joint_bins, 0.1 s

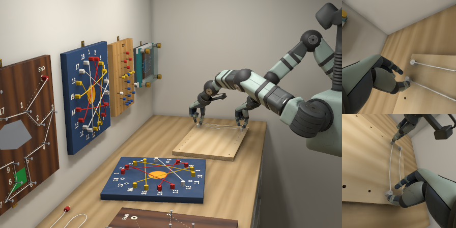R joints 146 -9 36 110 35 -2 24, 509 -36 870, 0 -1 -100, 99 -10 0, 11, tips 13 23 105, 13 56 106, 5 37 62, -8 33 55. L joints 113 -2 44 51 41 -17 -29, 694 54 870, 0 0 -100, -99 10 0, 11, tips 13 -23 105, 13 -57 105, 6 -36 62, -8 -34 55. Torso joints 601. Base. Camera -612 1628 1482, 66 -70 -27, -73 -68 -1

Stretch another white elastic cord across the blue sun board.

126 127 128 128 128 130 129 7 128 130 128 129 126 128 128 128 128 128 128 128 127 129 128 129 127 130 128 12 128 127 128 128 129 128 128 128 128 128 128 128 128 128 128 128
